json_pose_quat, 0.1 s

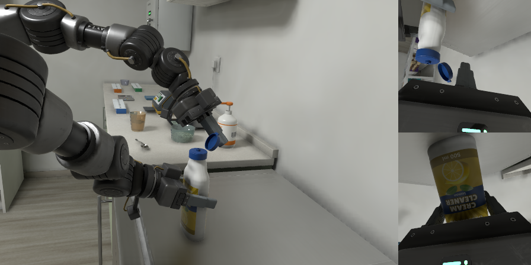R 774 -47 950, 93 11 -34, -12 99 0, 79. L 820 -20 1067, 51 -47 -72, 81 56 20, 0. Camera 555 -634 1278, 31 91 -28, 95 -30 7
{"right": {"position": [0.774, -0.047, 0.950], "rotation": [0.573, -0.050, 0.818, 0.034], "gripper": 0.079}, "left": {"position": [0.820, -0.020, 1.067], "rotation": [0.365, 0.463, 0.803, -0.084], "gripper": 0.000}}

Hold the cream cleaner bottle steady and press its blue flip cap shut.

{"right": {"position": [0.773, -0.047, 0.950], "rotation": [0.573, -0.051, 0.817, 0.035], "gripper": 0.077}, "left": {"position": [0.820, -0.020, 1.068]}}
